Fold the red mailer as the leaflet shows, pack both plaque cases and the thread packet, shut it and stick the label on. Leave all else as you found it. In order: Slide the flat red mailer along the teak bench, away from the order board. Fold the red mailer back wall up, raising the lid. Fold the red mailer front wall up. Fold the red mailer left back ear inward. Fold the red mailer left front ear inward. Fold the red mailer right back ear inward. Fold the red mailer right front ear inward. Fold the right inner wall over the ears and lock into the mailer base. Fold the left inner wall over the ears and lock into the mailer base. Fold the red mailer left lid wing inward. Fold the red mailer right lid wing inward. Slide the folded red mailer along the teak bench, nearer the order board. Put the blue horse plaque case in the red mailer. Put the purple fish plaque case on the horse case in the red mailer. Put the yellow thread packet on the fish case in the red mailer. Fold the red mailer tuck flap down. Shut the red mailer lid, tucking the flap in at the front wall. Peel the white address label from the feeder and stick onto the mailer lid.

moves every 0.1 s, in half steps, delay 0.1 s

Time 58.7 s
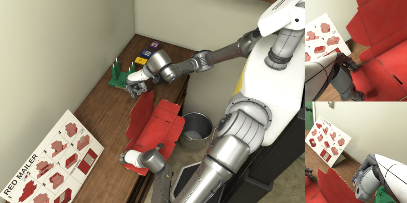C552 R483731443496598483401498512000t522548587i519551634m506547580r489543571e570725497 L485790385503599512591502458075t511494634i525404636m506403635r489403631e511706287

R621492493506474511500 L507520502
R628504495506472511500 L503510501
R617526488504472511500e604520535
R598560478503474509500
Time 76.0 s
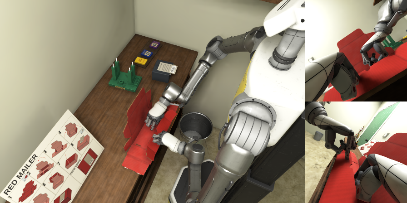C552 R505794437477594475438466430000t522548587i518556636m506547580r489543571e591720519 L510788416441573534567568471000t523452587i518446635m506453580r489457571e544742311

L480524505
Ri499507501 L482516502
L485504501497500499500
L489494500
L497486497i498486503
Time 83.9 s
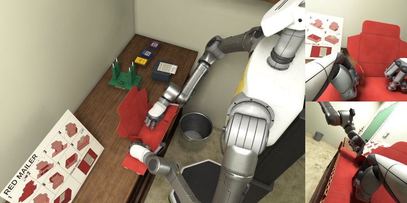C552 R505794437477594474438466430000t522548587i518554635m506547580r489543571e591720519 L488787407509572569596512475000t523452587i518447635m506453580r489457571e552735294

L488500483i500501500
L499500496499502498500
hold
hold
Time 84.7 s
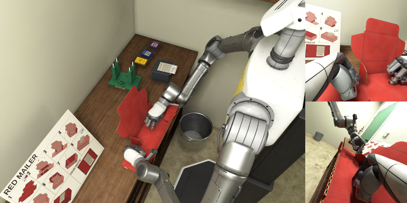C552 R505794437477594474438466430000t522548587i518554635m506547580r489543571e591720519 L486787403521572567593506464000t523452587i519449634m506453580r489457571e539726288

hold
hold
L489488464499498503500
Ri498511502 L489476427498494505500
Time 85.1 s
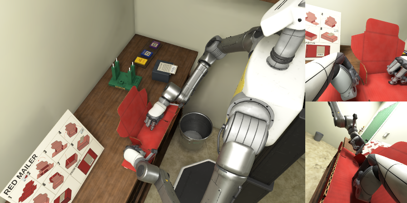C552 R505794437477594474438465430000t522548587i518554635m506547580r489543571e591720519 L485786402520572567593506465000t523452587i519449634m506453580r489457571e539726288

L524482424494486513500
L564494435489478523500e662528485
L582500439485472529500e711540514
L585502442485470531500e733534547
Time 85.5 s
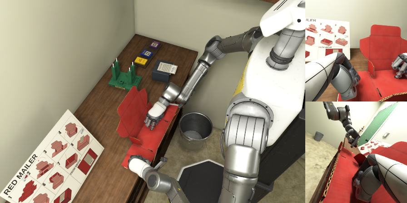C552 R504794437478594474438466429000t522548587i518554635m506547580r489543571e591720519 L490783388507576564595514473000t523452587i519449634m506453580r489457571e557725280

L586506448487470528500
L584510462488474526500
L566516506491484516500
L541520549
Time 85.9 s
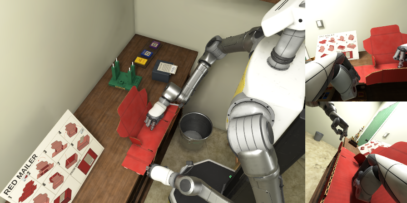C552 R505794437477594474438466430000t522548587i518555635m506547581r489543571e591720519 L507784376478581555594532490000t523452587i519449634m506453580r489457571e606729295

R501526496 L494512555497498497500
L455502540497500491500
L439496532492504484500e347524427
Ri499508501 L444494539486506479500e326518435
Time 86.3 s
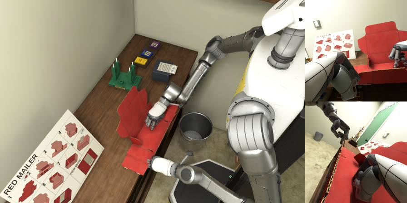C552 R505794437477594474438465430000t522548587i518556636m506547580r489543571e591720519 L506786387478583551595530491000t523452587i519450634m506453580r489457571e607734303

L457492551483506476500
L473490561482506474500
L495490563480508473500i499497501
Ri498511502 L517490560478510474500i499497501
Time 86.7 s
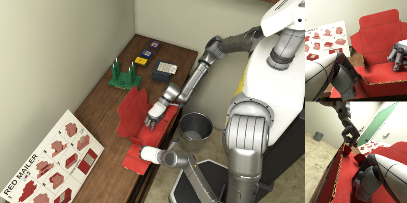C552 R505794437477594474438466430000t522548587i518554635m506547580r489543571e591720519 L499785398495591541598512485000t523452587i519450634m506453580r489457571e574738297

L537490550481512475500e434518541
L548494540481510477500i500499500e455516540
L556504527484508480500
L557510516488508485500
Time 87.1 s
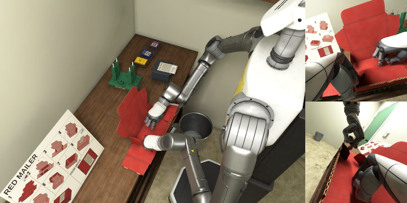C552 R505794437477594474438465430000t522548587i518554635m506547580r489543571e591720519 L508784407513596526597493477000t523452587i518448635m506453580r489457571e559742305

L537508508493506492500i499497501
hold
hold
Li500499500
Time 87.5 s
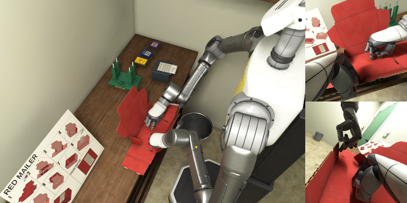C552 R505794437477594474438465430000t522548587i518555635m506547580r489543571e591720519 L515785409519596521596487475000t523452587i518446635m506453580r489457571e560744308

Li500501500
hold
Li501504499
Li500501500
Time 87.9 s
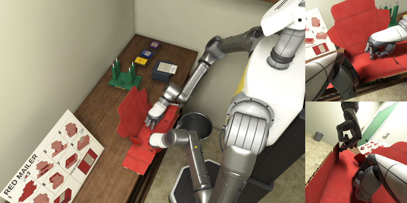C552 R505794437477594474438465430000t522548587i518555635m506547581r489543571e591720519 L515785409519596521596487475000t523452587i518446635m506453580r489457571e560744309

Li500501500
Li500501500
hold
L495498498i500502499
L474492492506496504500
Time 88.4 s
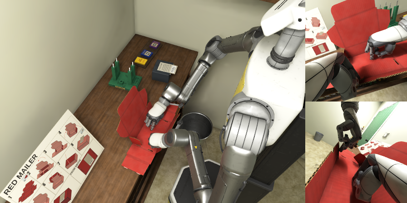C552 R505794437477594474438465430000t522548587i518555635m506547580r489543571e591720519 L515785409519596522596487475000t523452587i519448635m506453580r489457571e560744309

L450488486510494511500
L442494474515492518500
L444500463518490521500
L458506449521490524500e548478451
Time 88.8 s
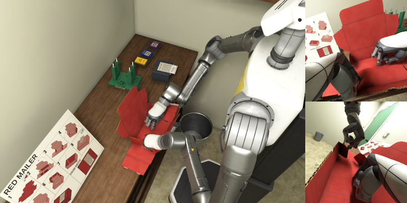C552 R505794437477594474438465430000t522548587i518555635m506547580r489543571e591720519 L507783407513595527597493477000t522453587i519451634m506453580r489457571e560742305

L474508444521492524500
L488506462512494517500
L498504484
hold
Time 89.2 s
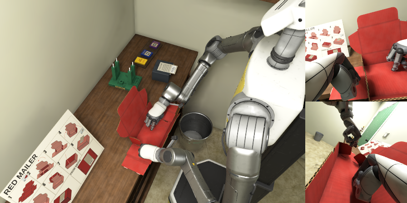C552 R505794437477594474438466430000t522548587i518555635m506547580r489543571e591720519 L498784397495591540598512484000t522453587i519451634m506453580r489457571e570738297

L498502501
hold
hold
R516486490 L501456502501508502500
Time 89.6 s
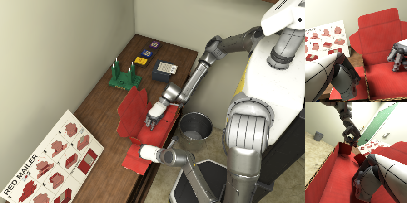C552 R505794437477594474438465430000t522548587i518555635m506547580r489543571e591720519 L499785397494591541598513484000t522453587i519451634m506453580r489457571e571738297

R528446484 L501418510499518504500e448480468
R531412480i500501500 L505430526496538514500e418470461
R535406492501504497500i501494499 L512464538495558521500
R540422516494518489500i501493498 L512486547495568523500
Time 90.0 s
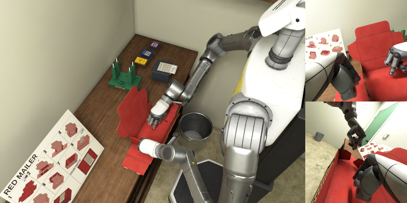C552 R508787435478594475437467429000t522548587i517560637m506547581r489543571e594717523 L498774399495591541595516475000t522453587i519451634m506453580r489457571e561735291

R543444544486534478500 L511496549495570523500
R542468566483546470500 L511500549495570523500
R541486579482552466500 L511498549495570523500
R540496583479554465500 L510500547495570523500
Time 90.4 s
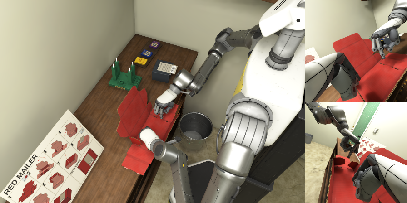C552 R518771442486595472419473448000t522548587i519552635m506547580r489543571e607714529 L501771410498593537563530428000t522453587i519451634m506453580r489457571e537726288

R540496581479556465500 L510504545495570523500
R540496581482556466500e572482512 L508526542495564521500
R538498582482554466500 L506550536495554517500
R517512583485546471500 L505576520497534510500
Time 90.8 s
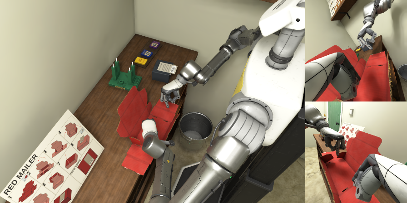C552 R527770460497592460401492489000t522548587i519552634m506547580r489543571e625711532 L503774420499594534514534407000t522453587i519451634m506453580r489457571e510713296

R490528580490534478500 L502590506
R463542568493518487500 L501580497
R447546555499506496500 L501556497
R462530531 L501538497
